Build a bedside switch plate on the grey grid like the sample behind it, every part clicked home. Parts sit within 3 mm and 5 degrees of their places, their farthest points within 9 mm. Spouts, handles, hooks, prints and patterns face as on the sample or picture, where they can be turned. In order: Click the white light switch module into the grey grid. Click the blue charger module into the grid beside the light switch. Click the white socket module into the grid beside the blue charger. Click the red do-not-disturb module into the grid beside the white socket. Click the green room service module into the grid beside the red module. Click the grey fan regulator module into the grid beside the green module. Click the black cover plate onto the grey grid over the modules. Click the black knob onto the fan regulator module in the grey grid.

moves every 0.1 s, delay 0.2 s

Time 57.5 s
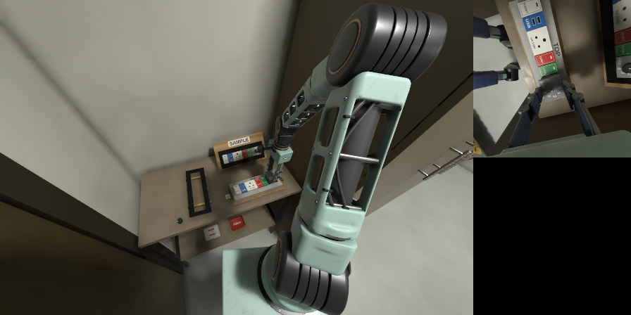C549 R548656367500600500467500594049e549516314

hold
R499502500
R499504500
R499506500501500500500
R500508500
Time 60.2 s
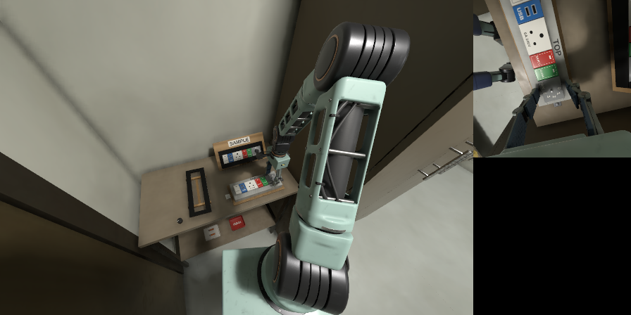C549 R548666368501600501467499594066e548521320

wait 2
R499495499499500501540
R495489499499500501540
R483484497500503500540
R469484495500507500540
R458489494499514500536
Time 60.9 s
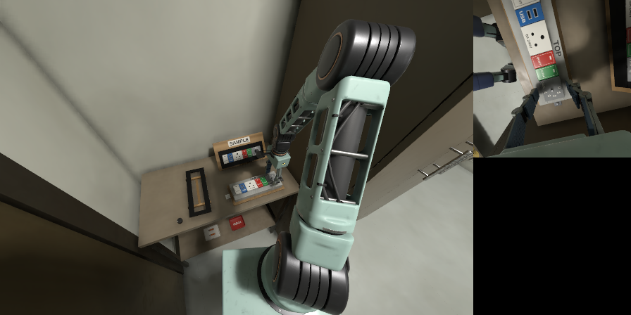C549 R547663367500600500467500595072e549520319

R453495494499522500500
R450499494500526500500
R449500493500528500500
R451500493500529500500
R450500493500530500500
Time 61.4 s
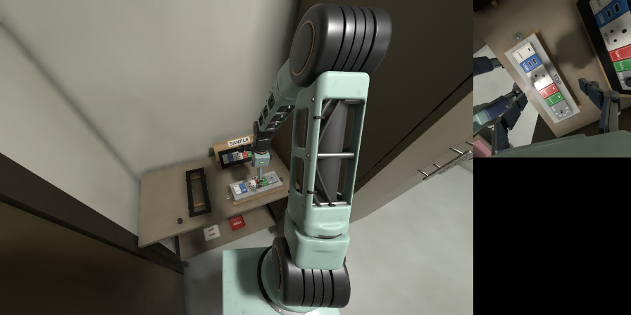C549 R524658364500600500499500600120e534516315

R451500493500529500500
R451500493500528500500
R449500494500529500500
R449500493499529500500
R450500493500528500500
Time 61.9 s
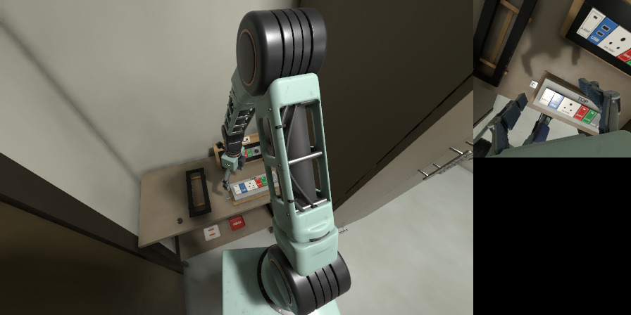C549 R494658360500600500556500583120e510517311

R450500493500529500500e465508488
R450502493500529500500e465510488
R451504494500526500500e467512490
R457511495500519501500e472515494
R466516495501512501500e477517499
